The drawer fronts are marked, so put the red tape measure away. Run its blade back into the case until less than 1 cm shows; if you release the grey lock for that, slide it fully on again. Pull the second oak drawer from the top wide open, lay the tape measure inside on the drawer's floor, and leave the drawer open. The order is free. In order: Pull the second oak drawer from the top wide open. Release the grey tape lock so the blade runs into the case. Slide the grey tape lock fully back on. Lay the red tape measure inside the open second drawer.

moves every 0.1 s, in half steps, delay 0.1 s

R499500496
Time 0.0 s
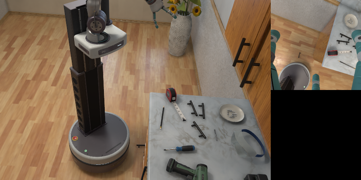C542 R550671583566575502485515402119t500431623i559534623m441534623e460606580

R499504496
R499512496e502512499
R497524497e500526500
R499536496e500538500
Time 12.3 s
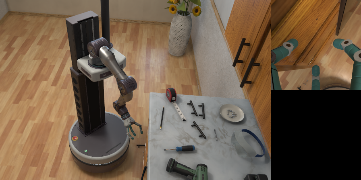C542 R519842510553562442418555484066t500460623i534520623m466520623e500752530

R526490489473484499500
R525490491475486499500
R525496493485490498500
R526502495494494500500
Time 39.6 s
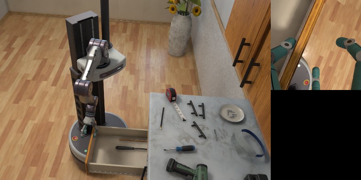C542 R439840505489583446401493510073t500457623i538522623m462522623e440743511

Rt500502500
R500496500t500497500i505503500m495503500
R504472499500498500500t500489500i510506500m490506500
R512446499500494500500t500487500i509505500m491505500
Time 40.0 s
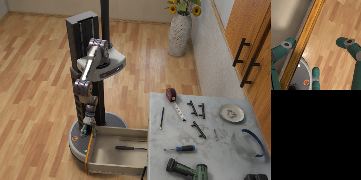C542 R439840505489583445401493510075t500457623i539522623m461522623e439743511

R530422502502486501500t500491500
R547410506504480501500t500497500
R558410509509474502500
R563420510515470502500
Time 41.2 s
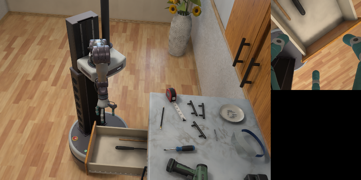C542 R469798512506596473410493457096t500445624i547527623m453527623e467687517

R577424516503462503500
R577424516498462501500
R578424518494462500500
R578424518491462498500
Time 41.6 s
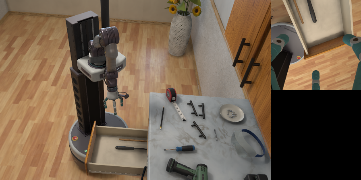C542 R484782515510597478425492434096t500445624i547527623m453527623e475671533

R578424518488464495500
R578426518485466492500
R580426519488466493500
R582426519493464498500
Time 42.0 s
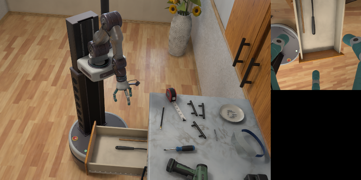C542 R499767519519595474445488417096t500445624i547527623m453527623e476660550

R585434522499462504500
R587442524502462508500
R587454524505462509500
R588462525503462510500
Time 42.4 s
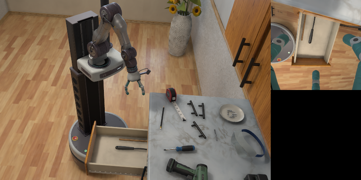C542 R516753523524594477469486406096t500445624i547527623m453527623e476656560

R589468527503462510500
R591472529502462508500
R593474530503462510500
R596474532503462510500
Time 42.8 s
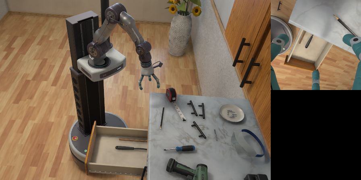C542 R534746528522596486496486401096t500445624i547527623m453527623e483658561

R598476533503464510500
R598484531500464508500
R577508522502472506500
R553532512501484504500
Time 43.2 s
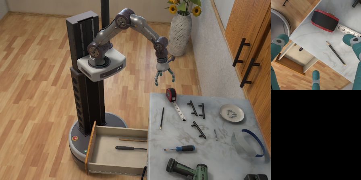C542 R554741535517598492524488404096t500445624i547527623m453527623e496665561

R526540505500492500500
R511534501
R500520500499500498500
hold
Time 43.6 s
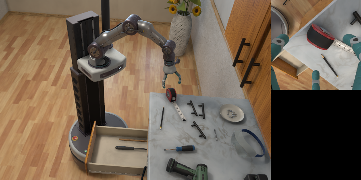C542 R562748537515599494532489406096t500445624i547527623m453527623e503672560

hold
hold
R499516496t500501500i499500500m501500500
R502536491500502500500
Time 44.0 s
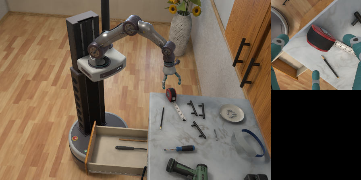C542 R562749537516599494531489406096t500445624i547527623m453527623e504672560

R505556488
R508564485500502500500
R506560486500502500500
R505550488
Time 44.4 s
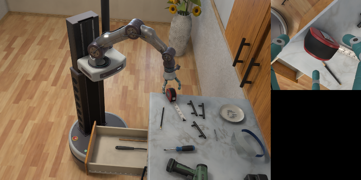C542 R564759535515599494530489405095t500446624i547527623m453527623e508678558

R502536493499502498500
R499524496
R497512497
hold
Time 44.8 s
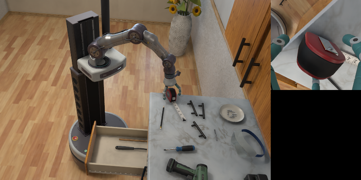C542 R565768533515599493529489405095t500446624i547527623m453527623e511682556

hold
hold
Rt500511500i490494500m511494500
hold
Rt500509500i490494500m511494500
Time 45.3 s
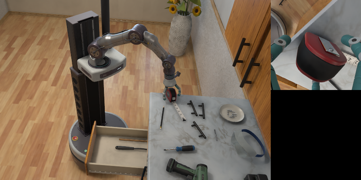C542 R565768533516599493529489405084t500451624i542525623m458524623e511683556

Rt500505500i490494500m511494500
Rt500503500i490494500m511494500
Rt500504500i490494500m510494500
Rt500506500m510494500
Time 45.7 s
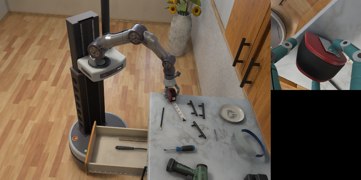C542 R565768533516599493529489405061t500459624i531518623m470517623e511683556

Rt500512500i501501500m509495500
Rt500512500m504498500
Rt500504499i493496498m505497498
Rt500510496i478487492m515491493
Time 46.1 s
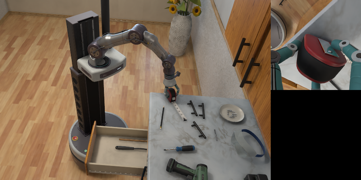C542 R565768533516599493529489405050t500468624i531518624m477513624e511683556

Rt500516494i467481485m525486486
Rt500520493i467481483m528485484
Rt500518493i468482483m528485483
Ri468483483m528486483
Rt500517494i468483484m528486484
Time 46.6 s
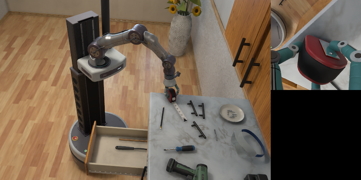C542 R565769533516599493529489405045t500470622i528516623m478513622e511683556

Ri468483483m528486483
Ri468483483m529487483
Ri467483483m529487483
R496496501i467484483m529487483
Ri467484483m529488483
Ri467484483m529488483
Ri467484483m529488483
R498496501i467484483m530489483
R498496501500502500500i467485483m530489483
R502496499502510499500i467485483m530489483
R507498496504520499500i467485483m530489483
R512498492504528499500t500516494i466485483m530490483
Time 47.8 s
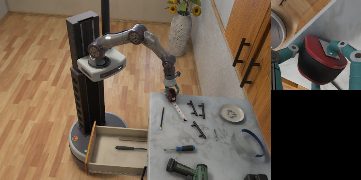C542 R565768533515599493526489404045t500470622i528516623m478513622e511683556

R516498491505532496500i467485483m530490483
R516498491505536496500i467486484m530490483
R517498493505536496500i468486484m531490483
R517498493505536496500t500516495i468487485m531490483
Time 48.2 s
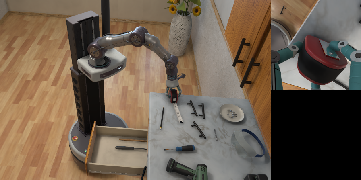C542 R569768531516599493505492400045t500470622i528516623m478513622e513686555

R517498493505536496500i468487485m530491484
R517498493506536498500t500515495i468487485m531491483
R517498493506536498500i468487485m531491484
R515498496505532496500i468487485m531491483
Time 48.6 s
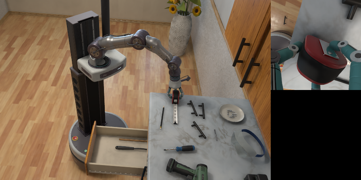C542 R573768529516599493480496402045t500470622i528516623m478513622e515691554

R513498496505528496500i468487485m531491483
R512498499503524497500i468487485m530492484
R508500500504520499500i467487485m531492484
R504498501502512499500t500514495i467487485m531492484
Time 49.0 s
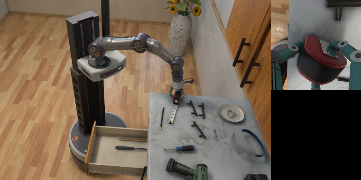C542 R576768528516598493460500408045t500470622i528516623m478513622e517695553

Ri467488485m531492483
Ri467488485m531492484
Ri467488485m531492484
Ri467488485m531493484
Ri467488485m531493484
R498500507t500513496i467488485m531493484
Ri467488485m531493484
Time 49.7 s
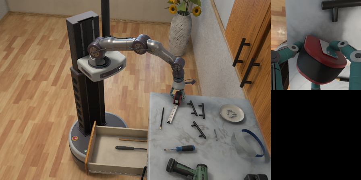C542 R577768528516598493456501410045t500470622i528516623m478513622e517696553

R500500506i467488485m532493483
R500500506i467488485m532493483
Ri467488485m532493484
Rt500512496i467489485m532494484
Rt500506499i482493495m517494494
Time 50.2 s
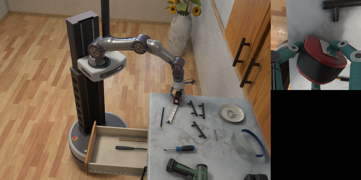C542 R577768528516599493456501410045t500470623i528516623m478513622e517696553

Rt500501500i499500500m501500500
Rt500498500i502501500m498501500
Rt500496500i503502500m497502500
Rt500489500i507504500m487507500
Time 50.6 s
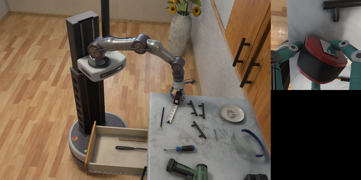C542 R577768528516599493456501410049t500469623i530518623m477513623e517696553

Rt500478500i519511499m476514500
Rt500478500i521512499m475514500
Rt500484500i514508500m483510500
Ri505503500
